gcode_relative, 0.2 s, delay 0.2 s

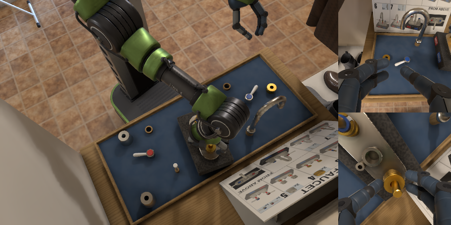R 653 -131 102, 12 9 -99, 78 61 15, 35, tips 0 -27 145, 12 25 147, -12 25 146. L 491 205 210, 74 -21 -64, -27 -96 0, 17, tips 0 18 145, 12 -17 147, -12 -16 147. Base. Camera 833 -324 914, -40 19 -90, 63 76 -12

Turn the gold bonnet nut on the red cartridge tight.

T1 G91 G1 X0.5 Y-0.1 Z0.1 A0.1 B0.2 C24.1 S34.0
T2 G91 G1 X0.0 Y0.0 Z0.0 A0.0 B0.0 C0.0 S17.2
